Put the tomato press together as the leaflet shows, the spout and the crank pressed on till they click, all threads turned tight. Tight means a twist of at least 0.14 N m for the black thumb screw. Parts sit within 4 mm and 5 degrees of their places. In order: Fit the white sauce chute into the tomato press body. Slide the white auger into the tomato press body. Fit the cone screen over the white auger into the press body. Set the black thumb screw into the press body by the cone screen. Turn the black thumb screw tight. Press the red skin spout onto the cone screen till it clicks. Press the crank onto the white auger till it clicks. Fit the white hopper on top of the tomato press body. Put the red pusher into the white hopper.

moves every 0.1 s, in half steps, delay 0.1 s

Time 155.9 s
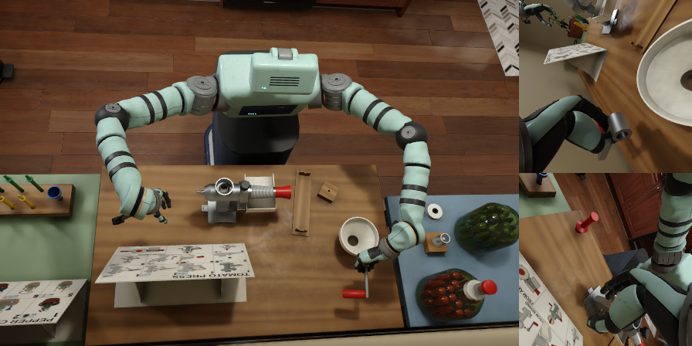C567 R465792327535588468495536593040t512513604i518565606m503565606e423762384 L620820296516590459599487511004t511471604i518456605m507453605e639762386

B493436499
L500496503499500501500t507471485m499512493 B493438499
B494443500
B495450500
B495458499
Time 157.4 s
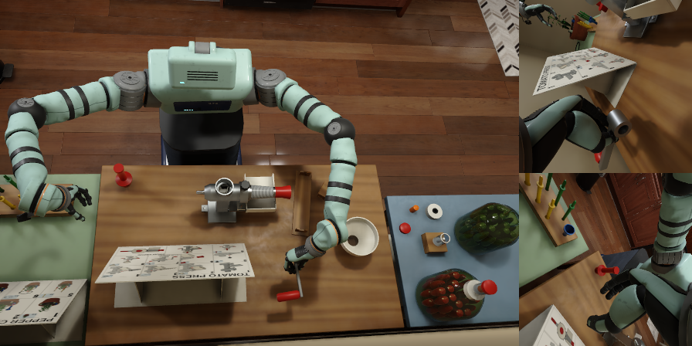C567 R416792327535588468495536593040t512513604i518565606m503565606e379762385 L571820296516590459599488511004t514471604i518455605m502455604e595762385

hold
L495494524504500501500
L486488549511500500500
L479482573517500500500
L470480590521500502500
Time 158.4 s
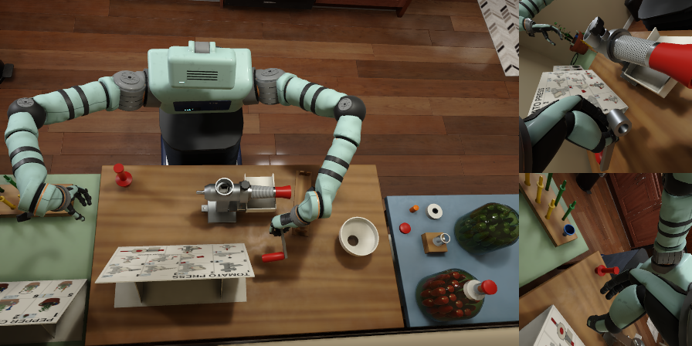C567 R417792327535588468495535593040t512513604i518565606m503565606e379762385 L556813327515598486599486507004t514471604i518455605m505454605e600750398

L404468539527500502500m499508495
L399468514527500502500
L397470491525500503500
L397474480525500503500
L397478477525498503500
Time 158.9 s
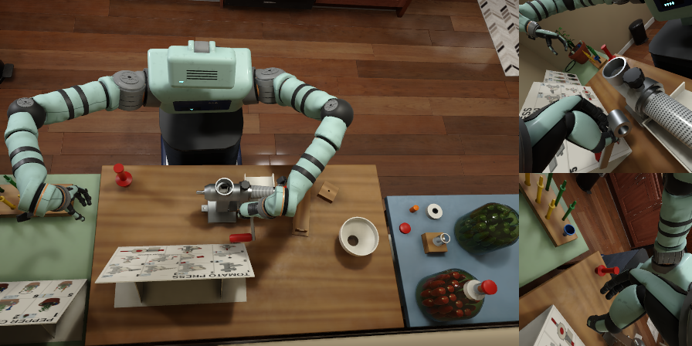C567 R416792327535588468495536593040t512513604i518565606m503565606e379762384 L532806333514599508599486504004t514471604i518455605m504454604e586746389

L394484482524498502500
L395494492524500502500
L398506506523500503500
L401520521523500503500
L412534538524500502500
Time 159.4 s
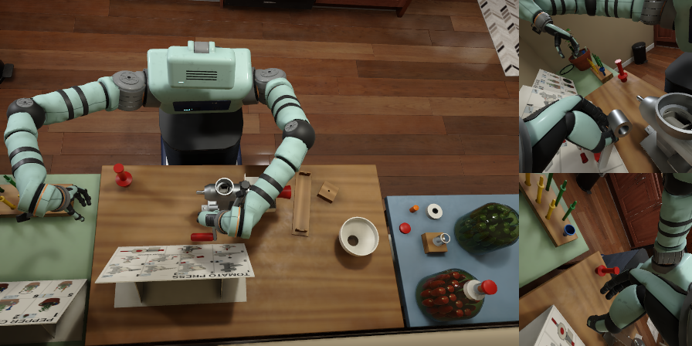C567 R416792327535588468495535593040t512513604i518565606m503565606e379762385 L499805331512593535599487501004t514471604i518455605m504454604e556754373

L427546551524498502500e452532482
L442548555521498502500
L458544554518498502500
L482534545514500503500
L501524533510500502500
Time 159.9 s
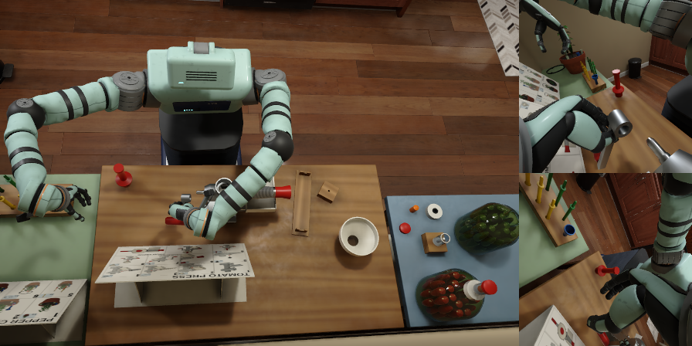C567 R416792327536588468495535593040t512513604i518565606m503565606e379762384 L482816343511584552599487499004t514471604i518455605m504454604e549760370

L508510517
L508500506501500501500
L508496503501500501500
L507498504
L507498504503500500500
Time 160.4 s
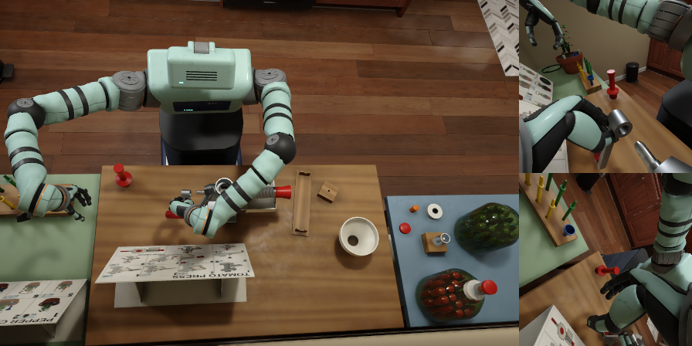C567 R416792327536588468495535593040t512513604i518565606m503565606e379762384 L483820347510582557599489498004t514471604i518455605m504454604e551761369

L507498504
hold
L503496503
hold
hold
L504496504496496507500
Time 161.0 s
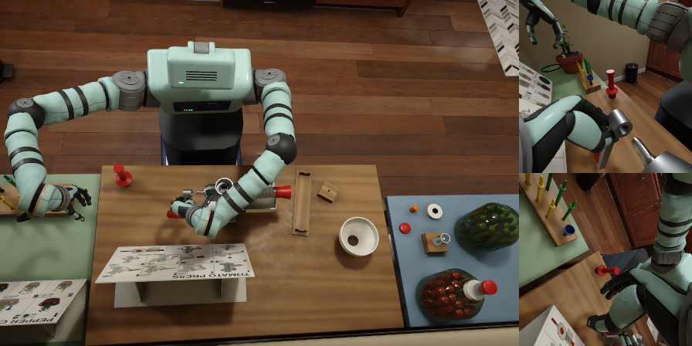C567 R416792327536588468495535593040t512513604i518565606m503565606e379762384 L484820347510581558599488498004t514471604i518455605m504454604e552761369

L507494504490492513500
L510492504488490517500
L511492506487490518500
L510494504490490515500
L510496504494494511500
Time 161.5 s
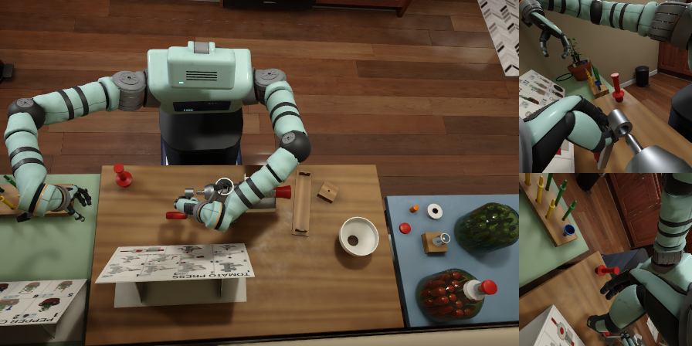C567 R416792327536588468495535593040t512513604i518565606m503565606e379762384 L485819347495586550600502506004t514471604i518455605m504454604e561760371

L511496503497498506500
L516496502
L518496505
L518496505
L514496503
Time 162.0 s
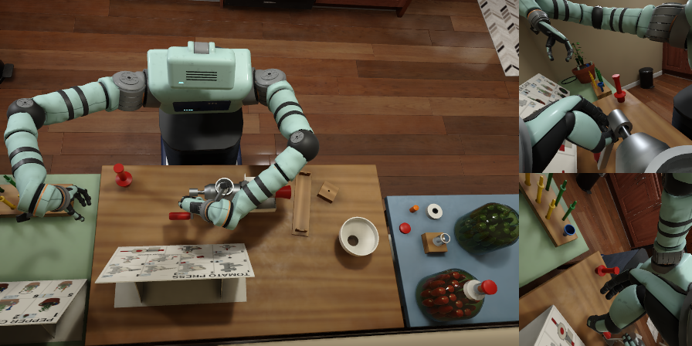C567 R416792327536588468495535593040t512513604i518565606m503565606e379762384 L489819348491587549600505508004t513471604i518455605m504454604e568760372

L508496503
hold
hold
L501498501506500500500t503473487i498522488m500508496
L503498500514502500500t503478491i498519491m500506498
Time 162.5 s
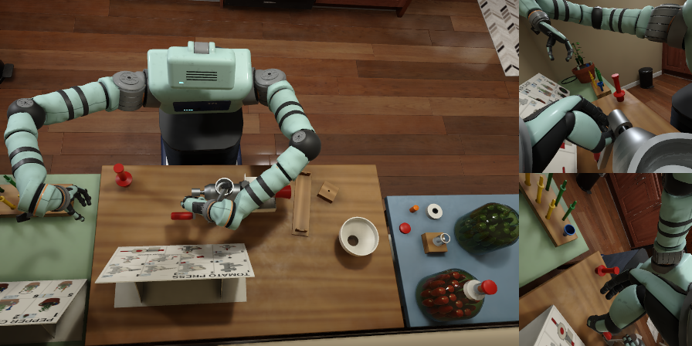C567 R416792327536588468495535593040t512513604i518565606m503565606e379762385 L490819348492587549600505508004t513471604i518455605m504454604e568760372

L503498500521502499500t502482493i498516492m500505498
L501498499528504498500t502484494i499515493m500504498
L501500499531504498500t502486495i498514493m500503498
L501500499531504498500t501487496i498513494m500502499
L503500500528504498500i501510496m500501500
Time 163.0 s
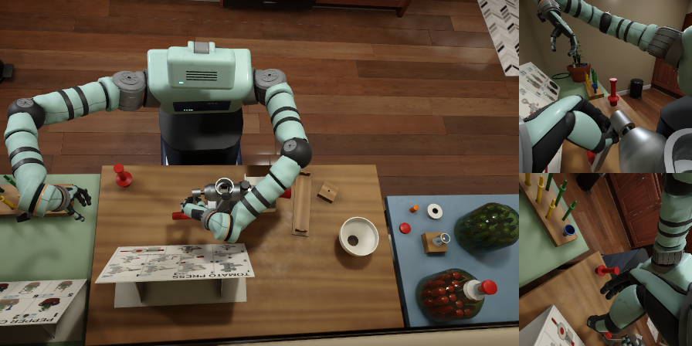C567 R416792327536588468495536593040t512513604i518565606m503565606e379762384 L490820348495572569600502506005t513472604i516455605m504455604e563766369

L503498500526502498500t501488496
L503498500520502498500
L503498500514502500500
L503498503508502500500t501489497
hold
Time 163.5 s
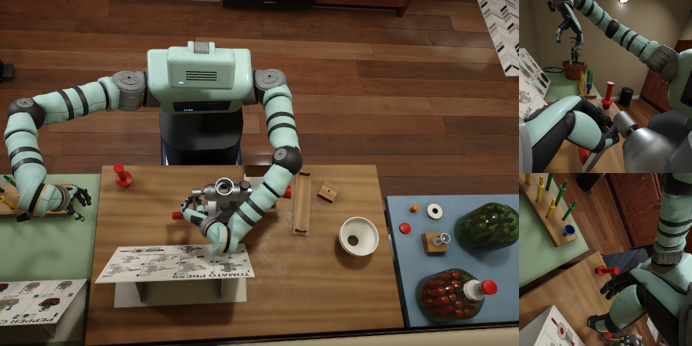C567 R416792327536588468495536593040t512513604i518565606m503565606e379762385 L490820347497557582600499504006t514472604i518454606m504454605e558773366

L503496503501500499500
L501496501503500500500m500501500
hold
L503496503
hold
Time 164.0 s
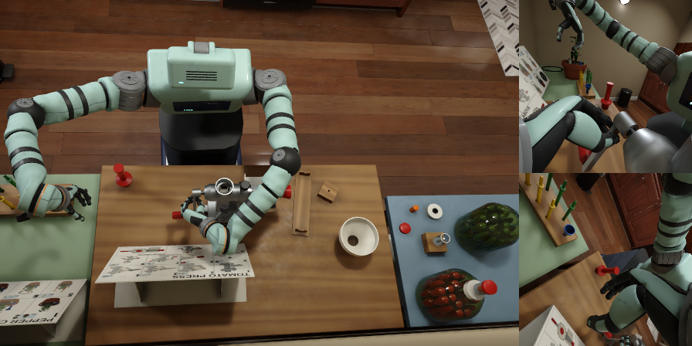C567 R416792327536588468495535593040t512513604i518565606m503565606e379762384 L490820347498556583600499504006t513473605i518455606m504454605e557774366

hold
L513496504501502499500t502484494i498513494m500503498
L523496506501506499500t504470485i498522488m500508496
L525494506500506500500t507458471i497531479m501514492
L527494508499506499500t508458469i499534476m501516491
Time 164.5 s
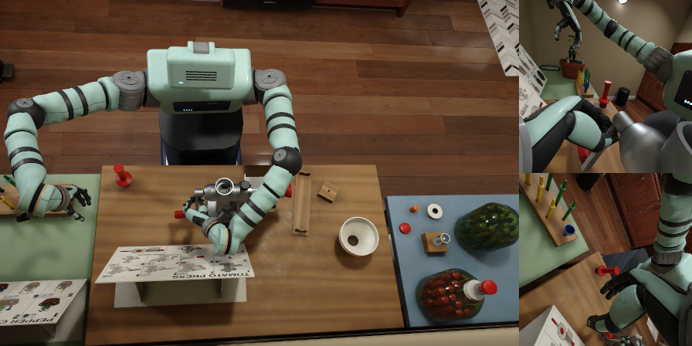C567 R416792327536588468495535593040t512513604i518565606m503565606e379762384 L493820348500556583600498501004t513470604i517453606m503453605e558774366

L528494506t507460472i498536475m502518490
L531494506t508461471i498536477m503518490
L534494506i498537476
L535494508m501522488
L531494509501502499500t506467473
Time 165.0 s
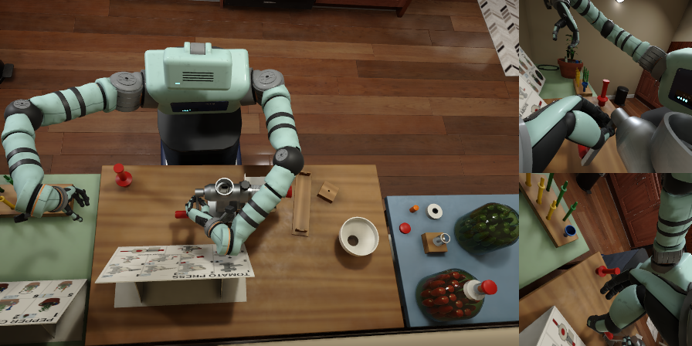C567 R415792327536588468496535593040t512513604i518565606m503565606e379762384 L495820348501556583600498500003t514459600i518443608m504443608e561773366

L524494508t506470475i497545474
L513494507
L500496508t506473478m500529486
L490496510
L481496510
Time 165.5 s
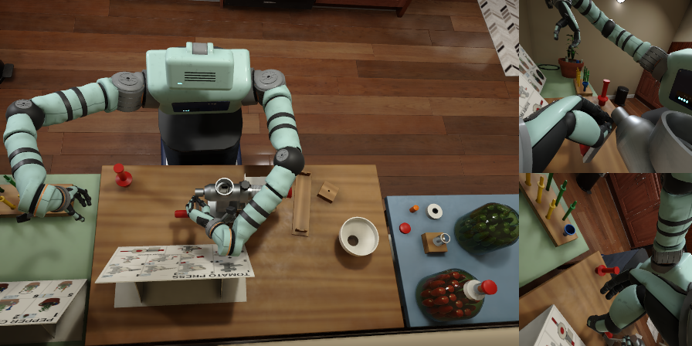C567 R417792327535588468495535593040t512513604i518565606m503565606e379762384 L495820347501556583600498500000t514455598i518442608m504442608e560773366

L480498511t505474478i496543475
L484498510t506471476i497540477m500523488
L490498507t507467473i497535478m500518490
L494496506i497534477m500516490
hold
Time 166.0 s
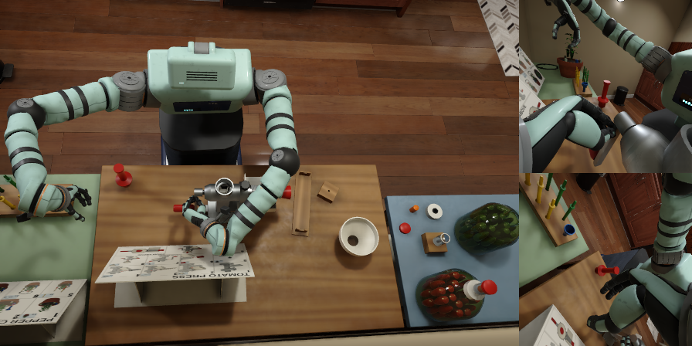C567 R417792327536588468495535593040t512513604i518565606m503565606e379762385 L492820348502555583600497499000t514464602i518453606m504454605e556775365

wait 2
L498498507t506467476i497530481m500513492
Lt502480490i499516491m500505496
Lt500502500i500498498m499495500
Lt499510502i500492500m500491501
Lt500512502i501490500m499490502
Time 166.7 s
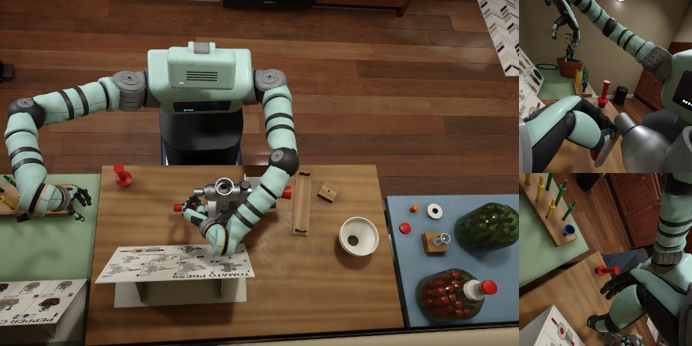C567 R416792327536588468495535593040t512513604i518565606m503565606e379762385 L491820348503555583600497499000t513466602i516454605m504455603e556775365

Lt500511502i501492501m500494501
Lt500505501i501497500m500498500
Lt500501500
L503500506t500499500i500501500
L504504510
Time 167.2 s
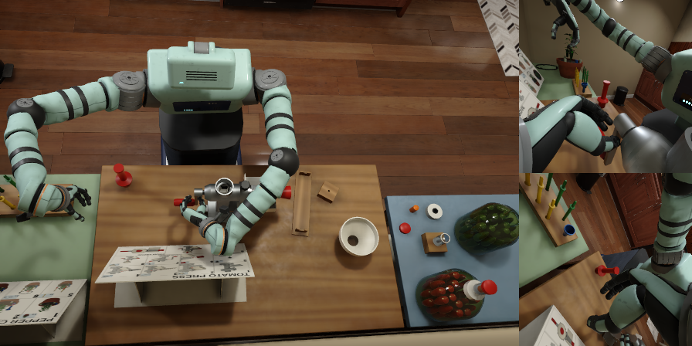C567 R416792327536588468495535593040t512513604i518565606m503565606e379762385 L491820348502555583600497499019t513477604i518445605m504446605e556775365

L504506513
L503506511
L503506509
L504502507
L503500506
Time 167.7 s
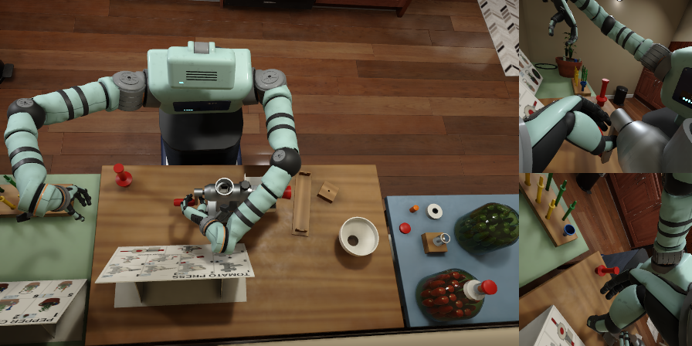C567 R416792327536588468495535593040t512513604i518565606m503565606e379762384 L492822350502555583600497499017t513476604i518446605m504446605e558775365

hold
hold
hold
L501496507
L503496511t500498500i500502500m500502500
Lt500495500i500504500m500505500
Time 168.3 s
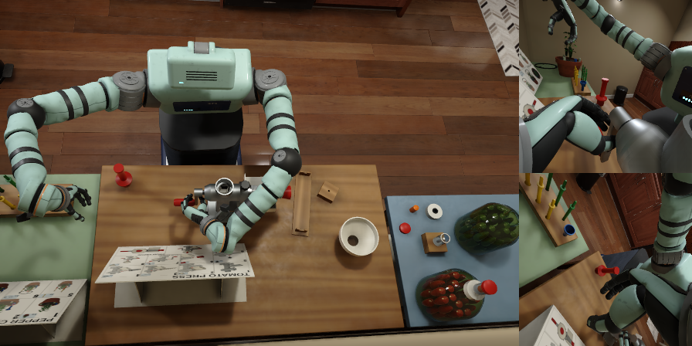C567 R416792327536588468495535593040t512513604i518565606m503565606e379762384 L492822351502555583600497499017t513476604i518446605m504446605e558775366

Li500504500
Lt500496500i500504500m500505500
Lt500496500i500504500m500505500
Lt500501500i500505500m500505500
L501498504t500495498i500503499m500502499
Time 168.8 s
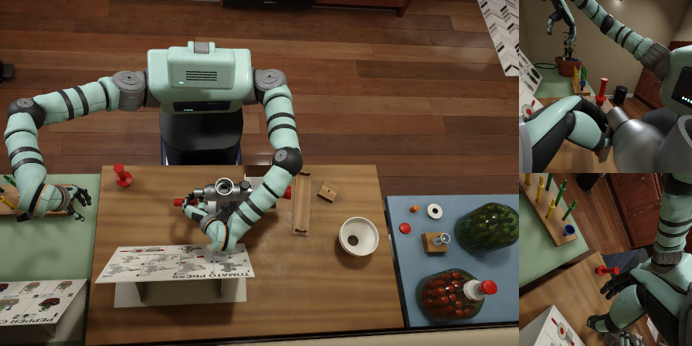C567 R416792327536588468495535593040t512513604i518565606m503565606e379762384 L492822351502555583600497499008t513471605i518451605m504451606e558774366

Lt502482493i499510496m500505497
Lt504470486i499516492m500508495
Lt504468483i499518490m501510494
Li497519490m501511494
L500496503m501510495
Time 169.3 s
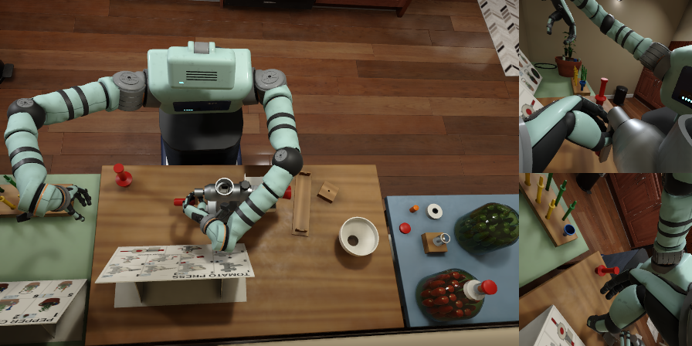C567 R416792327536588468495535593040t512513604i518565606m503565606e379762384 L492823351502555583600497499004t514470604i521453605m503453605e558775366

L497496503
hold
L497496503
hold
hold
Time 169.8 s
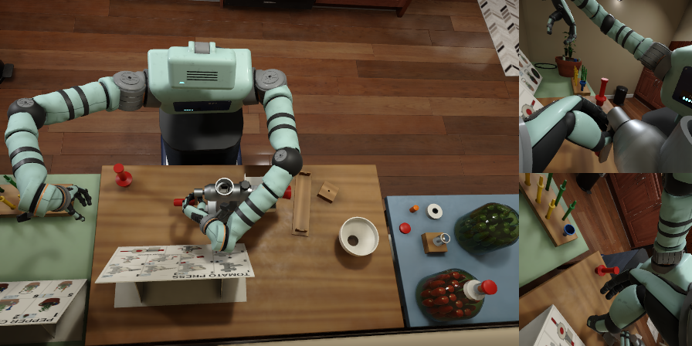C567 R417792327535588468495535593040t512513604i518565606m503565606e379762384 L491823351502555583600497499004t513470604i519454604m505453605e558775366

L499496504t503475489i498514494m499507497
L501496504t501491497i499505498m500503499
Lt500501500i500499500m500499500
Lt500501500
Lt500501500i500498500m501498500
Lt500501500i500498500m501497500
Lt500503499i500496500m501496500
Li500498500m500497500
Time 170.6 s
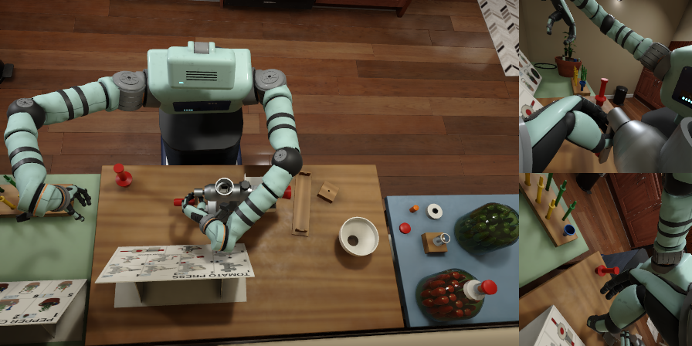C567 R416792327536588468495535593040t512513604i518565606m503565606e379762385 L491822351502555583600497499010t513473605i519451605m505451605e558774366

hold
L501494499t500503500i500496500m499497500
L499482482t500505500i500493500m499493500
L497468462497500500500t500505501
L495452446490504498500i499495501
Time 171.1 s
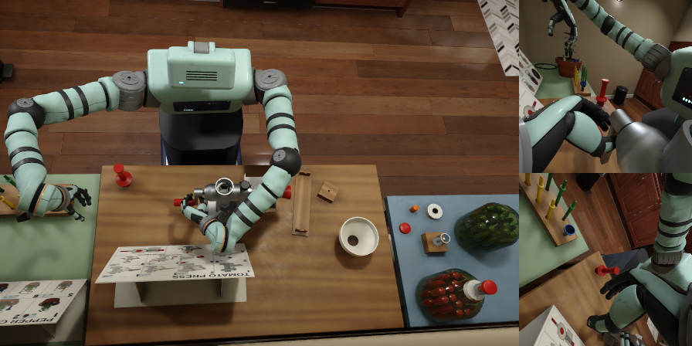C567 R416792327536588468495536593040t512513604i518565606m503565606e379762385 L491821349502555583600497499019t513477604i519446605m505445605e556775365

L500438442483506497500m499498501
L529432458480506497500m499499500
L564434480479506498500
L589442498479506498500
L597452512482508498500e563442522
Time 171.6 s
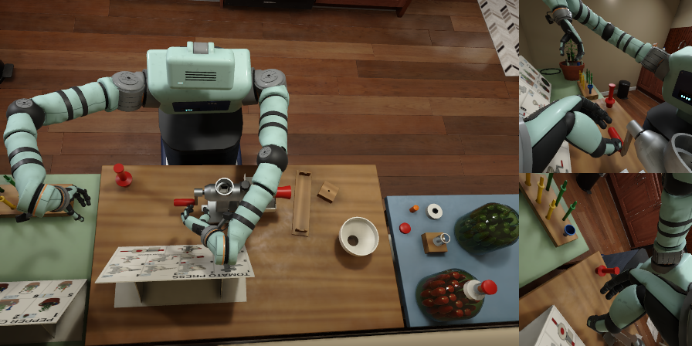C567 R416792327536588468495535593040t512513604i518565606m503565606e379762384 L497806335507567574600495495028t513481605i518441606m504441605e549771366

L599458516482508498500
L597460517480506497500
L599462519479506495500
L600466520482508495500
L601468519482508495500
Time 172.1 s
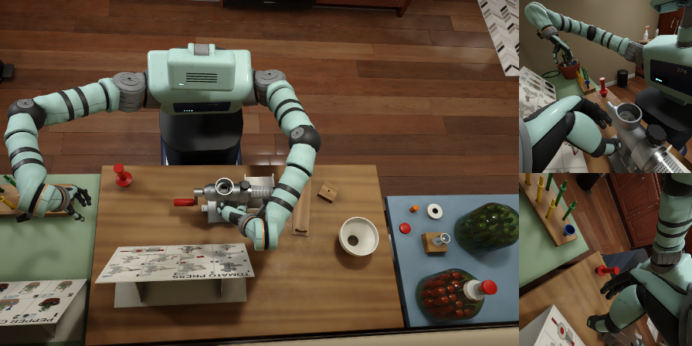C567 R416792327536588468495535593040t512513604i518565606m503565606e379762384 L524795338513580559599491491028t513481605i518441606m503441605e569755375

L601470519480508497500
L603474518480508497500
L603480518482508495500
L603490512482508495500e542492535
L603502506480508497500e538496530
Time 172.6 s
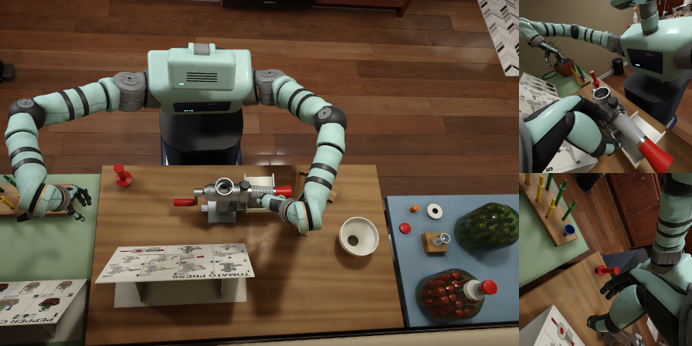C567 R416792327536588468495535593040t512513604i518565606m503565606e379762384 L552789341518589543598486486028t513481605i518441606m503441605e586749387

L600516501480508497500e533506523
L599530496480506494500e531516515
L594540488480506494500e528522509
L587548483480508497500e524526502
L582556482480508497500e521530499
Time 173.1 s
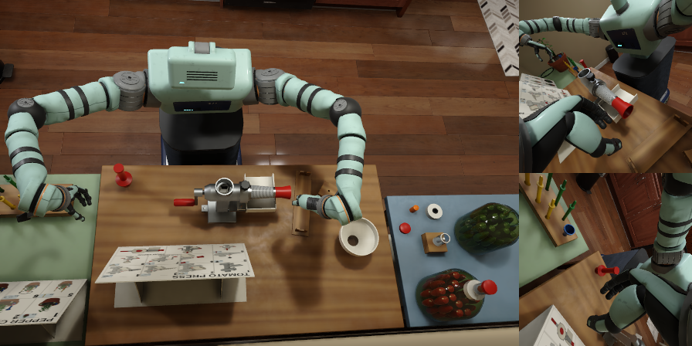C567 R416792327535588468495535593040t512513604i518565606m503565606e379762384 L580795340523594524597480483028t513481605i518441606m503440605e597751395

L578562480479506495500e521534499
L573564480479506495500e518534496
L570564480480506497500
L560558484483506497500
L550550488485506495500
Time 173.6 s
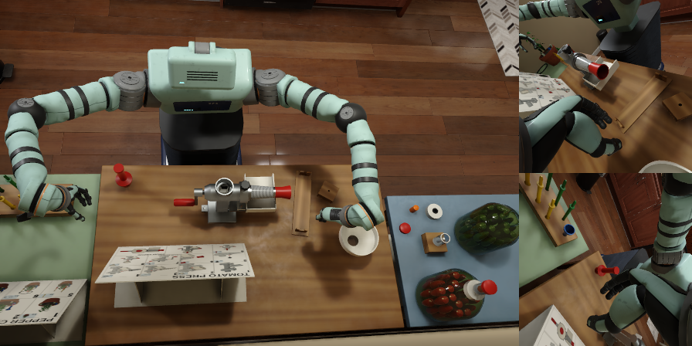C567 R417792327535588468495536593040t512513604i518565606m503565606e379762384 L601813333527596505595475481028t513481605i518441606m503440605e604759396

L533536494489504497500
L517522498492502500500
L508512500
L504506501
L501502501499500499500
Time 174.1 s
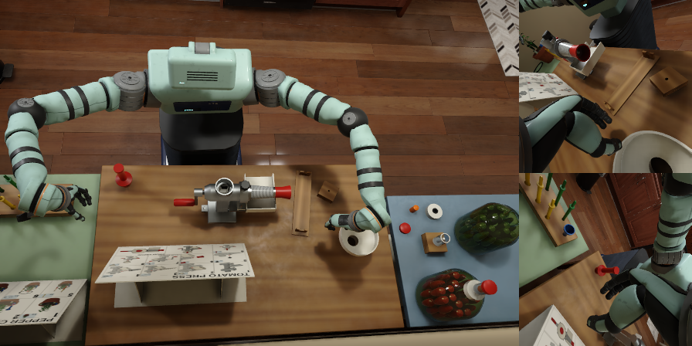C567 R417792327535588468495536593040t512513604i518565606m503565606e379762384 L610823330528596495594472481028t513481605i518441606m503440605e606764396

L500500503
L500500503
L500500503497500500500
L500500503
hold
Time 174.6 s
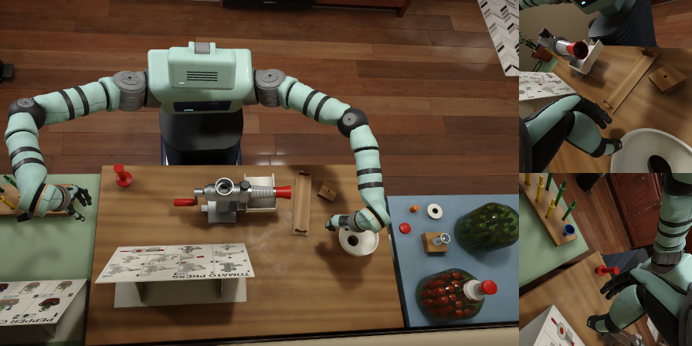C567 R417792327535588468495535593040t512513604i518565606m503565606e379762384 L611824330528596494594471481028t513481605i518441606m503440605e607765396

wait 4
L497496503
hold
hold
hold
L504518501
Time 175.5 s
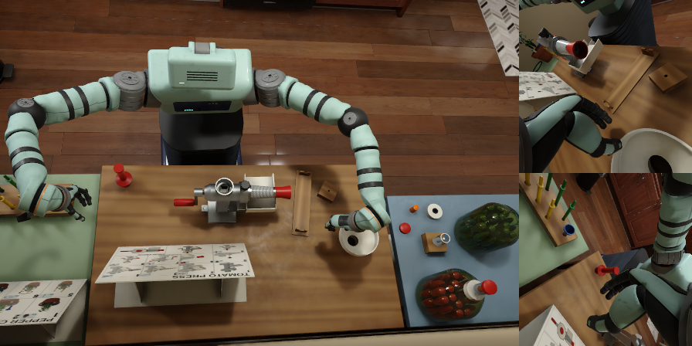C567 R417792327535588468495535593040t512513604i518565606m503565606e379762384 L610824330528596494594471481028t513481605i518441606m503440605e607765397

L510538499
L511540497
L510536499501502499500
L508528500
L507520502500500500500
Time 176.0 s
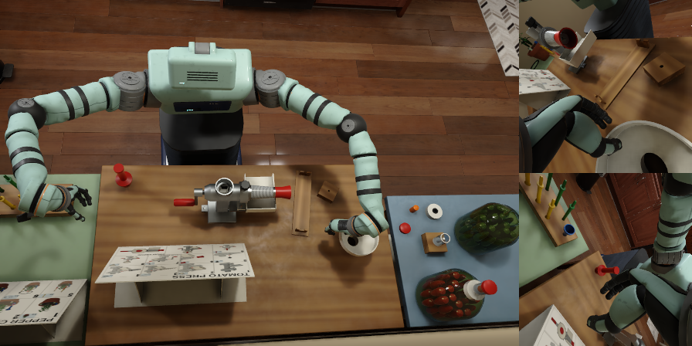C567 R417792327535588468495535593040t512513604i518565606m503565606e379762384 L613834329529596494594471480028t513481605i518441606m503440605e607769394

hold
L500500503
hold
Lt500494500i500506500m500504501
hold
Lt500494500i500507500m500505500
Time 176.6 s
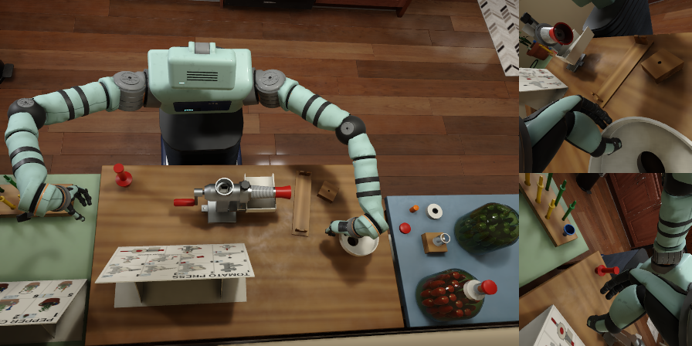C567 R417792327535588468495535593040t512513604i518565606m503565606e379762384 L614836329529596494594471480021t513477605i518445606m503443606e607771393

Lt500495500i500507500m500506500
Lt500495500i500507500m500506500
Lt500495500i500507500m500506500
Lt500495500i500507500m500506500
Lt500495500i500506499m500506499
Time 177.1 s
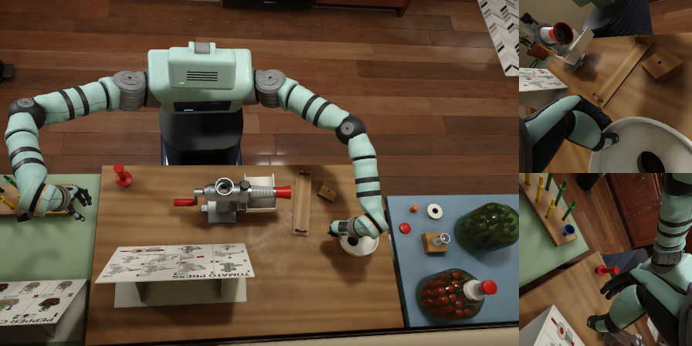C567 R417792327535588468495535593040t512513604i518565606m503565606e379762384 L614836329529596494594471480006t513471605i518453606m503450606e607771393

Lt500495500m500506500
Lm500503499
Lt501492497i499507498
Lt501485493i499512495m500503497
Lt502480491i498515493m500505497
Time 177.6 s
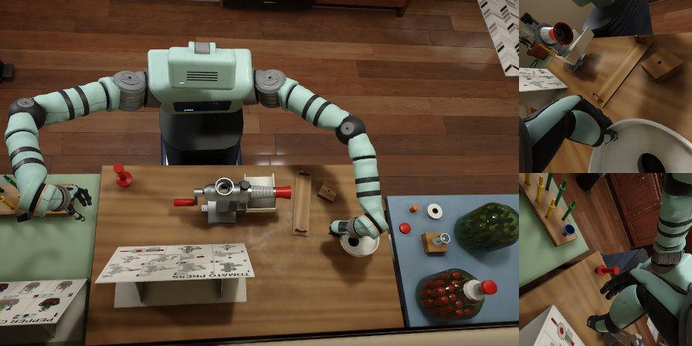C567 R417792327535588468495535593040t512513604i518565606m503565606e379762384 L614836329529596494594471480000t513467605i518456606m503456605e607771393

hold
Li497513494m501505498
hold
Lt502486495i496508497m501504498
hold
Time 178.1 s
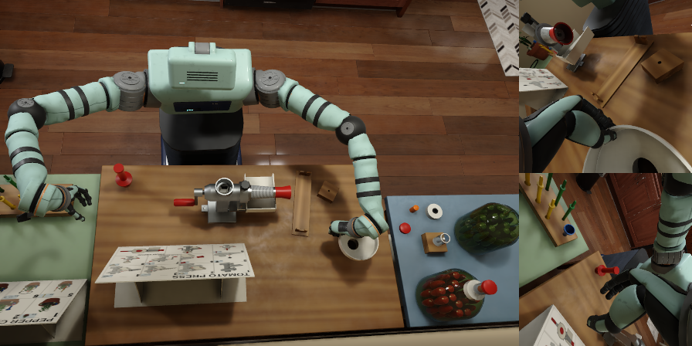C567 R417792327535588468495535593040t512513604i518565606m503565606e379762384 L614836329528596495594471480000t512466604i518459605m504456605e607771393

Lt503486495
L497486503
L497466503500502500500
L487446507500508500500
L467428512499514499500
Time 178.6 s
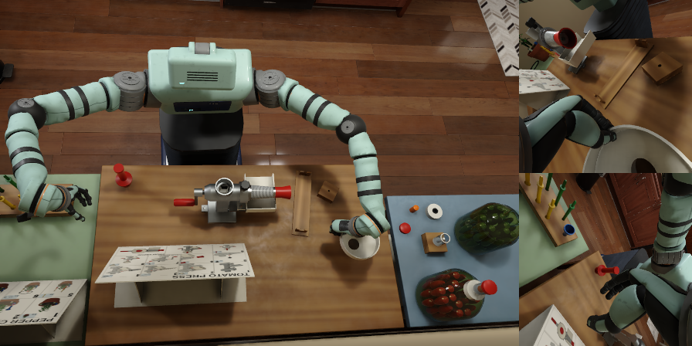C567 R417792327535588468495535593040t512513604i518565606m503565606e379762384 L613832329528596494593471479000t511467604i516459605m504457604e607770393

L446422519499518499500t505484494
L427426523500522500500t506482492i500511495
L416436525500522500500t506480492i500512495m500505498e488460511
L410444525500522500500t506479491i501513494e486462508
L409446526501522501500t506480491
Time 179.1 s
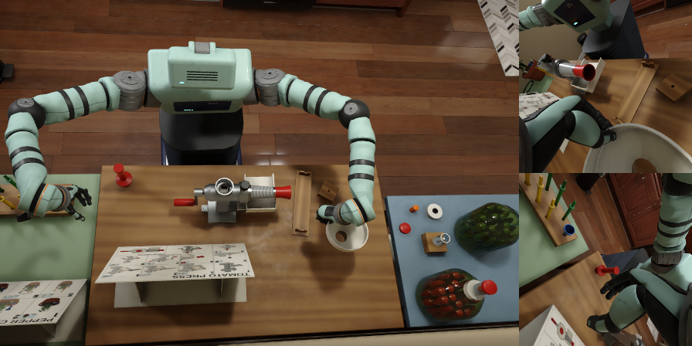C567 R417792327535588468495535593040t512513604i518565606m503565606e379762384 L595813334527595488588470462000t512466604i517458605m504457604e606758399

L407446531501522501500
L409446532500522500500
L413444534500522500500
L416440537501522501500
L417438541501522501500
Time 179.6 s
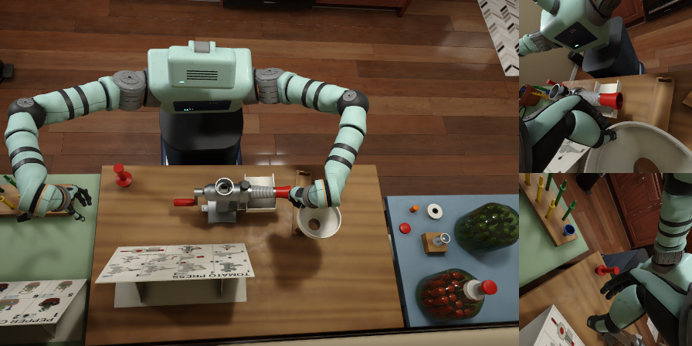C567 R416792327535588468495535593040t512513604i518565606m503565606e379762384 L571799342525595483578470445000t512466604i515458605m504457604e602750402

L420434544501522501500e469466499
L426432544500522503500e467464501
L427430545500524503500
L430428548500524500500e470474495
L433430548500522500500e471482490
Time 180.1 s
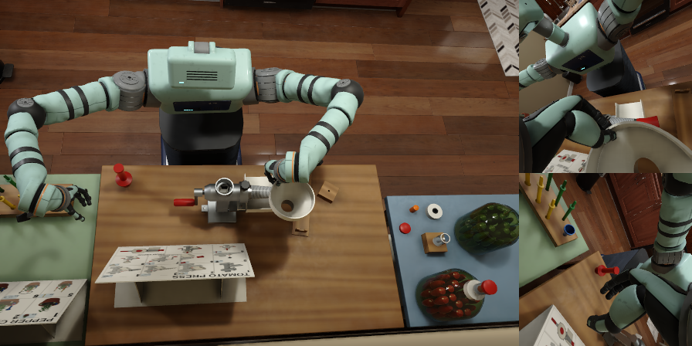C567 R416792327535588468495535593040t512513604i518565606m503565606e379762384 L549781353519596478564470429000t512466604i515458605m504457604e595741404

L431434547501522501500e469488482
L424440545501522501500
L417446544500522500500e452482476
L410464539500522500500e447488468
L406486529500520500500
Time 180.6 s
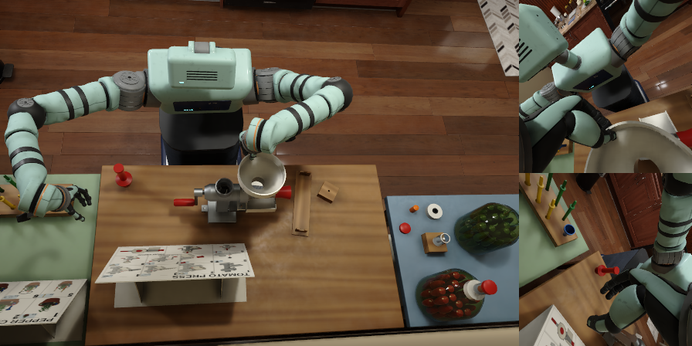C567 R416792327535588468495535593040t512513604i518565606m503565606e379762384 L528765365515595474547470417000t512466604i515458605m504458604e585735400

L415512521501520501500
L432538513500518503500
L457546508500514503500
L483538505500510503500
L497526503499506501500
